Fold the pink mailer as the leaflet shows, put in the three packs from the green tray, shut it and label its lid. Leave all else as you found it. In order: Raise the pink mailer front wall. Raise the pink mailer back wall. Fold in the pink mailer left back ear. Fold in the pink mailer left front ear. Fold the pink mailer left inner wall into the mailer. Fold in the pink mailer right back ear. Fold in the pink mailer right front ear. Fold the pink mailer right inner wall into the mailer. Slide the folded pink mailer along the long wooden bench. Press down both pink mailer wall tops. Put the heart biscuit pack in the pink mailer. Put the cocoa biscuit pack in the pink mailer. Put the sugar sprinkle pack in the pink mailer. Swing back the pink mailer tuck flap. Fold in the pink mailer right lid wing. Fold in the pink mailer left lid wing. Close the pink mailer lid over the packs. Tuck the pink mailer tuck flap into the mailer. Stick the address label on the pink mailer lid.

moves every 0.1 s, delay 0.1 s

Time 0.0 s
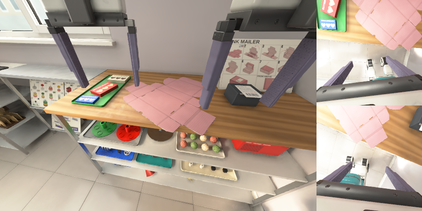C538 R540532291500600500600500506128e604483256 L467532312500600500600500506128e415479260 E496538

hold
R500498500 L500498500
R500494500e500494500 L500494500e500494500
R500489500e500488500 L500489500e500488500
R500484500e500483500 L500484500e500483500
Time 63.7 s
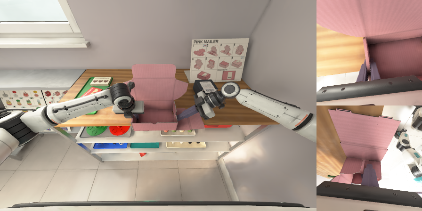C548 R523614329429571499501500400000e614560269 L467622335500595531600500500009e399562283 E500548

R486501492
R482501483
R481498477
R483495477
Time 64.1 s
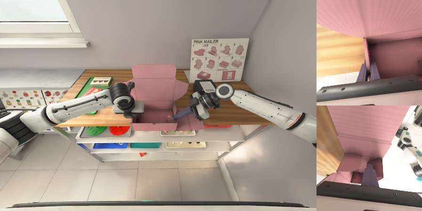C548 R516615324430571500500500400000e614561269 L467622335500595531600500499009e399562283 E500548

R489496486
R498499497
R511502512
R520505522
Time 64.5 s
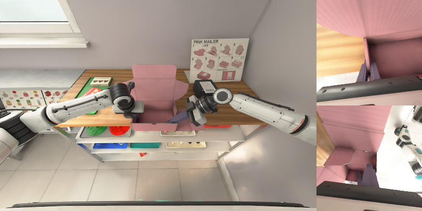C548 R513613320430571500500500400000e615561268 L467622335500595531600500499009e399562283 E500548

R519504519
R514502510
R515500505
R519500502
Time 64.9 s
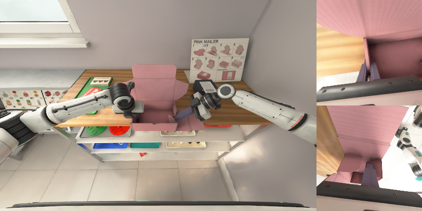C548 R521614327429571499501500400000e615561268 L467622335500595531600500500009e399562283 E500548

R524501493
R526500485501500500500
R524497485509496499500
R519495489517492498540e519487476
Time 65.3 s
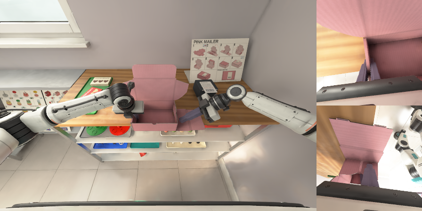C548 R531614323430571501501503400000e622558259 L467622335500595531600500500009e399562283 E500548

R516495491520491498540
R516494491521491498540
R517494491521491497540
R517494491521490497540
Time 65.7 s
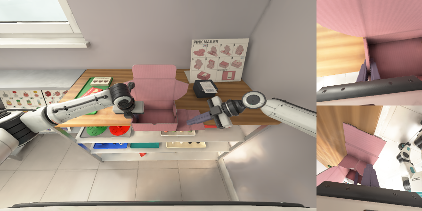C548 R539612318431571514515533407021e630552247 L467622335500595531600500500009e399562283 E500548

R516494491520490498524
R515494492519492498500
R510496495512495499500
hold
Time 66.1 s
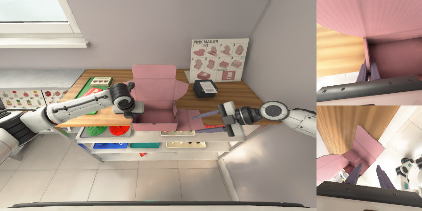C548 R546609315432568526528558423056e634546237 L467622335500595531600500500009e399562283 E500548

hold
hold
R505513498510495499500
R510526496521491497500
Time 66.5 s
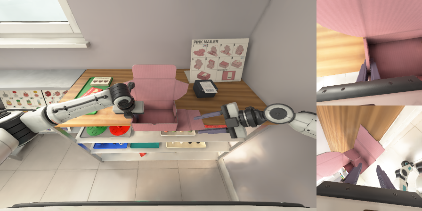C548 R546609315431567527529560426056e634546235 L467622335500595531600500500009e399562283 E500548

R511529495524490497500
R511526495523490497500
R511525496521491497500
R510524496520492497500e498516489
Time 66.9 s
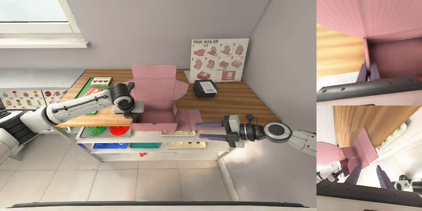C548 R551622312429558539541580456056e635547230 L467622335500595531600500500009e399562283 E500548

R509524496520492497500e497522486
R509524496520491497500e494528483
R508522498519492498500e491533481
R506518500514494498500e490530484
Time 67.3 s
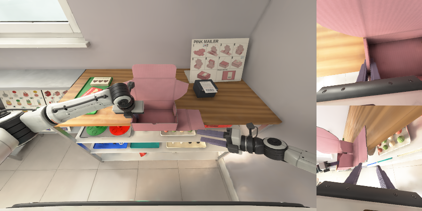C548 R555632311425548546548587487056e632559223 L467622335500595531600500500009e399562283 E500548

R501514505508497498500e490525492
R494514516504498499500e487528503
R490513523502499499500e486528511
R493506518e492514511
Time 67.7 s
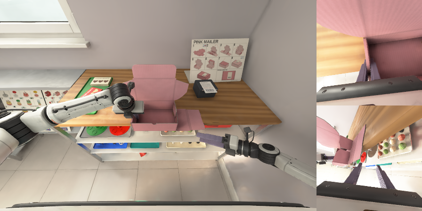C548 R554638315424544547550587499056e626572223 L467622335500595531600500500009e399562283 E500548

R498495509e500499506
R501483503e507487502
R501474501e511480500
R499472500e511478500
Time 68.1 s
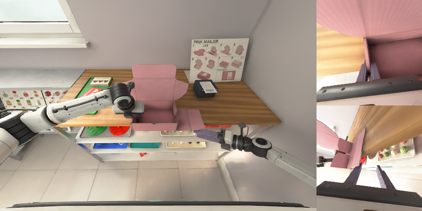C548 R553634319424545547550586500056e629567225 L467622335500595531600500500009e399562283 E500548

R496472500e509480501
R494472501e507482502
R491473501e507481504
R488473502500499500500
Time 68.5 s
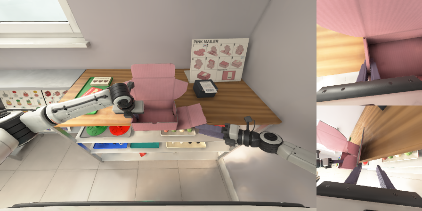C548 R551622319424545548551586499055e632558226 L467622335501595531600499501009e399562282 E500548

R485473504499498498500
R484474507498496494500
R483476510497496491500
R484480513497496487500
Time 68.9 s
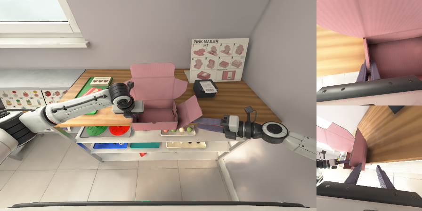C548 R545610321426551543556583500055e633552233 L467622335501595531600499501009e399562282 E500548

R484483515497497485500
R484486516498498484500
R483489516498499483500
R483492514497499483500
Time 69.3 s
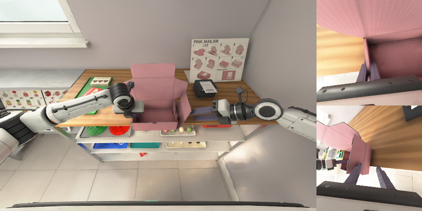C548 R538603327438569538574567500055e628557248 L467622335500595531600499501009e399562283 E500548

R485494511497499485500
R492496507499499492500
R498499502500500498500
hold
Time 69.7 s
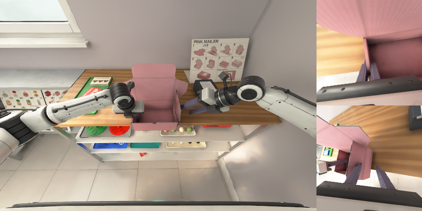C548 R533601331450580534585553499056e622559259 L467622335500595531600500501009e399562283 E500548

R499500500500500500500
hold
hold
R495498507499499500500
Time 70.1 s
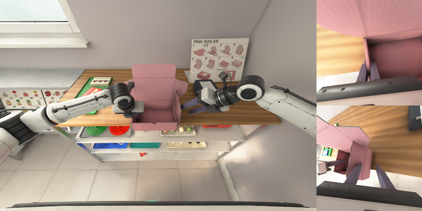C548 R533601331451580534585553499056e622559259 L467622335500595531600500500009e399562283 E500548

R491495514498499499500
R491495513498499498500
R492497509
R488500506499500497500
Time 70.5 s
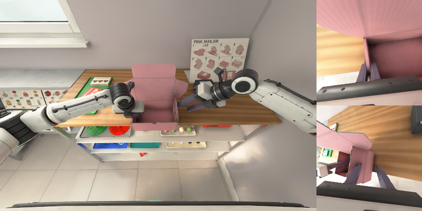C548 R530599335451581532586551500055e617560266 L467622335500595531600500501009e399562283 E500548

R483504503500500495500
R481508501500500494500
R482511500500500494500
R483512501500500493500
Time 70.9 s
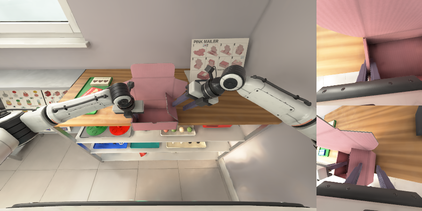C548 R523601336458585531590545499055e610561273 L467622335500595531600500501009e399562283 E500548

R485513500500501492500
R489514499500500489500
R493515499500500486500
R496516500500500483500
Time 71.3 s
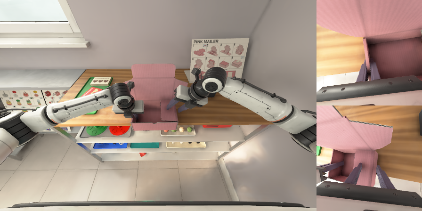C548 R518606336471590531595531500056e601561281 L467622335500595531600500501009e399562283 E500548

R499517500500500482493
R501519500500500484500
R503521500500500488485
R505521500500500491500
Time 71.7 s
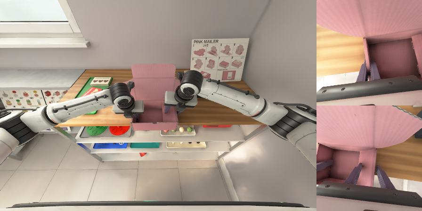C548 R518614336493595531600508500053e590561287 L467622335500595531600500501009e399562283 E500548

R506518500500500494460
R506511500500500497460e500499500
R505507500499500500500
R508507500
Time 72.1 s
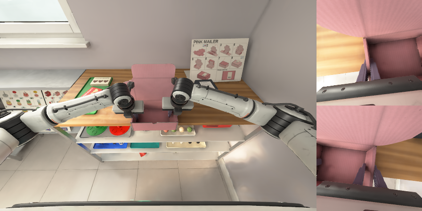C548 R520618337499595532600501500026e590561287 L467622336500595531600500501009e399562283 E500548

R510507500
R510507500
hold
hold
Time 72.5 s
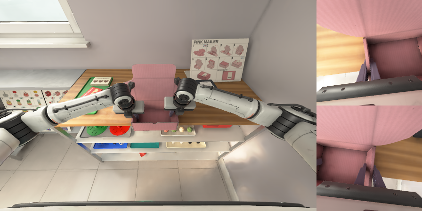C548 R521618337497595532600503500022e592561287 L467622335500595531600500501009e399562283 E500548

hold
hold
hold
R507505500
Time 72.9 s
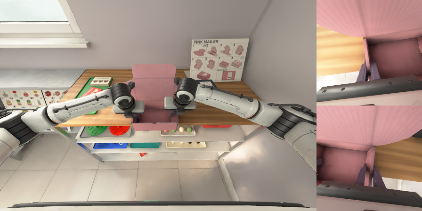C548 R521618337497595532600503500021e592561287 L467622335500595531600500501009e399562283 E500548

R507502500
R507499500
R506498501
R503498501
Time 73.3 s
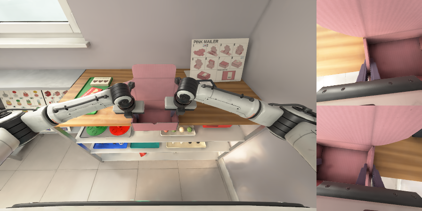C548 R522617336498595531600502500013e592561286 L467622335500595531600500500009e399562283 E500548

hold
hold
hold
hold
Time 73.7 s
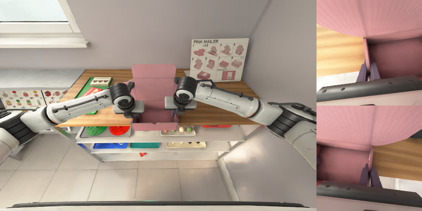C548 R522617336500595531600500500009e591560287 L467622335500595531600499500009e399562283 E500548

R500502501500501500505
R500505501
R500507501
R501509501
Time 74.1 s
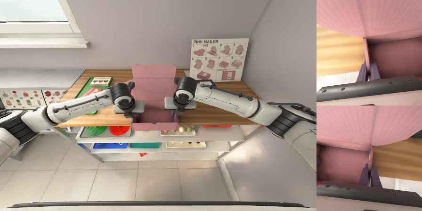C548 R522618336500595531600500500009e591561287 L467622335500595531600500501009e399562283 E500548

R501512501
R501513500
R501513500
R501512499499501500505
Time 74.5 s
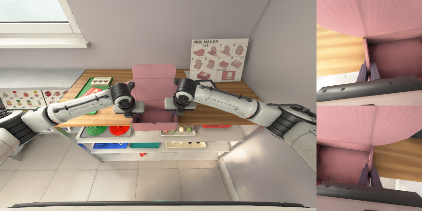C548 R522619337500595532600500500010e591562287 L467622336500595531600500501009e399562283 E500548

hold
hold
hold
hold
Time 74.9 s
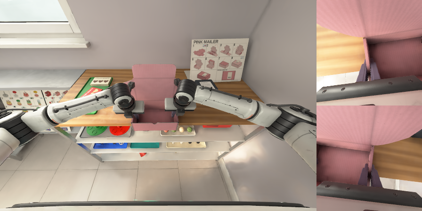C548 R522619337500595532600500500010e592562286 L467622335500595531600500501009e399562283 E500548

R501508499
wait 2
R501500499499501500490 L500497499
R501493499 L500491499
R501486500 L500485500
R501484500 L500485499
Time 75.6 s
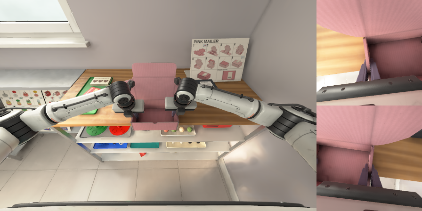C548 R522616336499595531600501500009e592560286 L467619335500595531600500500009e399561283 E500548

R500490500 L500491500
R500497500
hold
hold
hold
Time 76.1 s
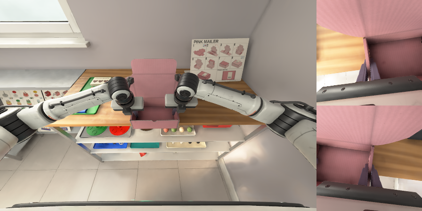C548 R522614336500595531600500500009e592559287 L467617335500595531600500500009e399560284 E500548

hold
B504500505
B513500518
L499501500 B526501536
R499501502 L498502501 B536502550
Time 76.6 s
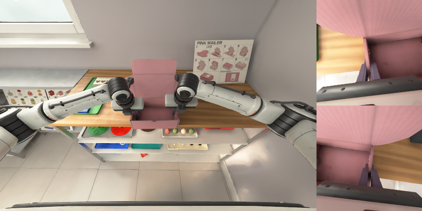C548 R522613336500595532600500500009e591560288 L467616335500595531600500500009e399560284 E500548

L498502501500500500500 B542502558
R499500501 B542502558
B536502552
B526501538
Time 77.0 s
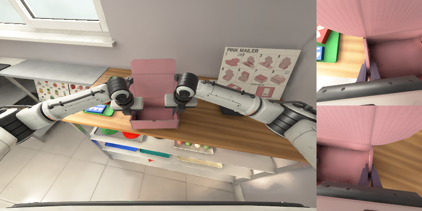C548 R522614336500595531600500500009e592559284 L467617335500595530600499501009e400560283 E500548

R501499499500501500500 B514500520
hold
R503499499 L502498499
hold
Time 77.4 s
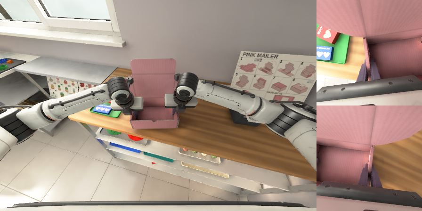C548 R522614336500595531600500500009e591559287 L467617335500595531600500501009e399560284 E500548

hold
hold
hold
R500500500500500500500 L500500500500500500500
R500500500 L500500500 B501500496
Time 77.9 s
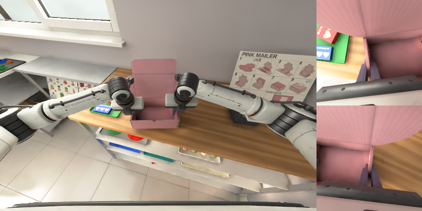C548 R522614336500595531600500500009e592559287 L467617335500595531600500501009e399560284 E500548

B505500484
B511500469
R502501501 L502500501 B516499454
B519499443
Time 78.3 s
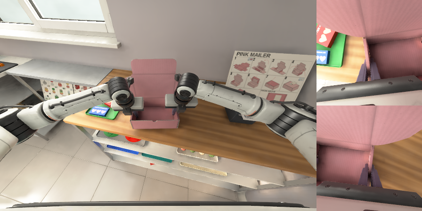C548 R523613336500595531600500500009e594559286 L468617335500595531600499501009e401560287 E500548

R501500500 B522499436
B523499432
R500500500 B523498431
R501500500500501500500 B522498434
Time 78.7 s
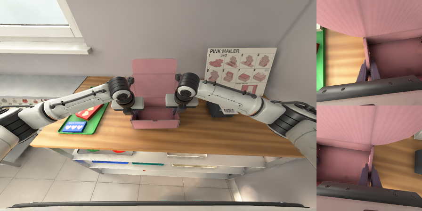C548 R523614336500595531600500500009e594559285 L468617335500595530600500501009e402560288 E500548

B520499441
B516500452
R499499500 B512500465
R499499499 B507499480
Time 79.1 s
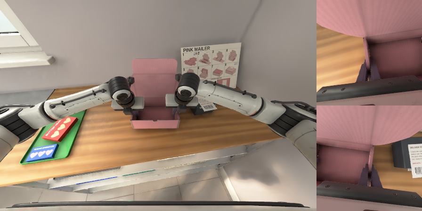C548 R523614336500595531600500500009e592559287 L468617335500595530600500501009e399560284 E500548

R499499500 L499500499
L498500499
R499499500
L500500500
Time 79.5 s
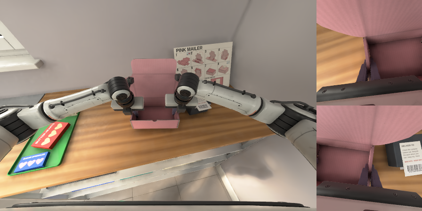C548 R522613336500595531600500500009e591559287 L467617335500595531600499501009e399560284 E500548

hold
hold
R500500500
hold
hold
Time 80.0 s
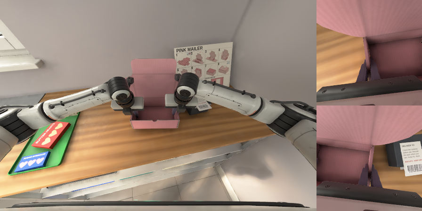C548 R522614336500595531600500500009e592559287 L467617335500595530600500501009e399560284 E500548

R501505506 L501505506
R502511513 L502511513
R502514516500500500500 L502514515
R502512515500500500515 L501512514500500500515
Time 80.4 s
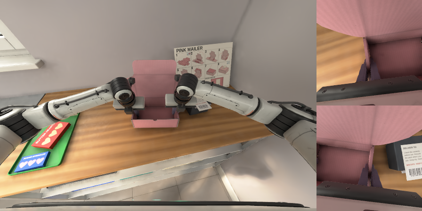C548 R523618341500595531600500500009e591561287 L468621339500595530600500501009e401561284 E500548

R501506509 L500507509
R501502503501500500500 L499502503501500500500
hold
R500500500
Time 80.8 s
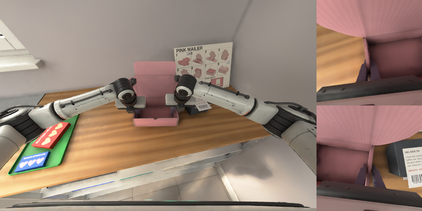C548 R524619343500595531600500501024e590561287 L468622342500595531600500501023e402562285 E500548

hold
hold
hold
R500497500 L500497500
R499482500500500498500 L501479502500500502500
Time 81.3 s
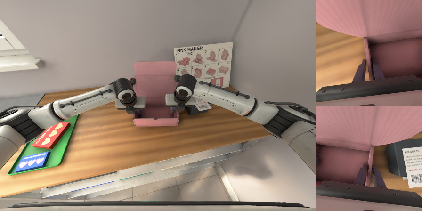C548 R524619343500595531600500501024e590561287 L468622341500595530600500501024e402562285 E500548

R499465501500500496500 L501459504500500504500
R498457500500500495500 L502450504500500504500
R499460500500500496500 L501453504500500504500
R499476500 L500472503500500503500e507482509
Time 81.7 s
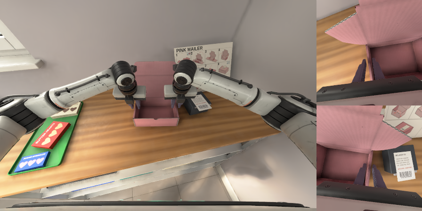C548 R523602343505595532600494501024e587553291 L469602343495595531600505501024e406553290 E500548

R500493500499500499500e498492503 L501491501
hold
R500500500500500499476 L500501500500500500476
hold
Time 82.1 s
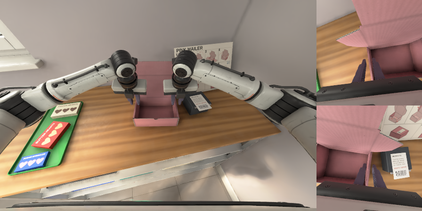C548 R523600343507595531600493501024e586551292 L469600343494595531600506501024e407551291 E500548

hold
hold
hold
hold
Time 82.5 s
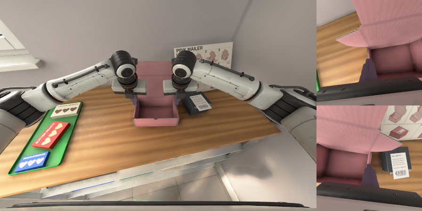C548 R523600343507595531600493501000e586551292 L469600343494595531600506501000e407551291 E500548

R500501500
R500505500 L499504500
R500509500 L499509500
R500510501 L500511500
R500510500 L500510500
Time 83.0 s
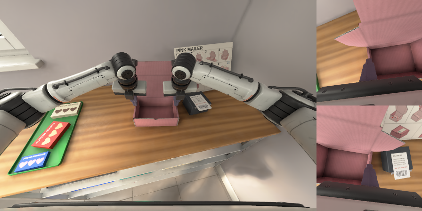C548 R523603343507595531600493501000e586553292 L469603343494595531600507501000e406552290 E500548

R500510500 L500510500
R500514500 L500514500
R501514500
L499514500
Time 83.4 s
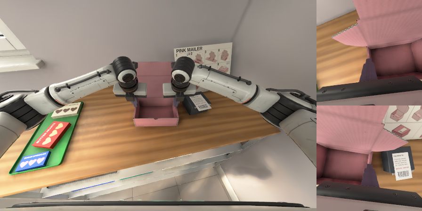C548 R523604344506594533600493501000e586554293 L469604344494594532600506501000e406553291 E500548

R501513500498500500500
hold
R501510500 L499510500
R503495499 L499492498497500500500
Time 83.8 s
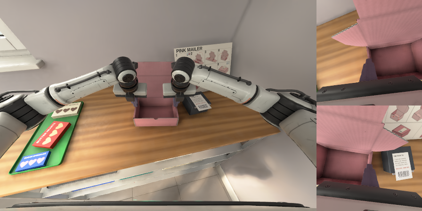C548 R523604344506594533600493501000e586554293 L469604344494594532600506501000e406553291 E500548

R508478496497500500500 L498474495497501500500
R521462490497501502500 L496469495498503499500
R535460482495501503500e534471490 L492481494497504498500
R544463479492500503500e542463484 L480493493495505497500
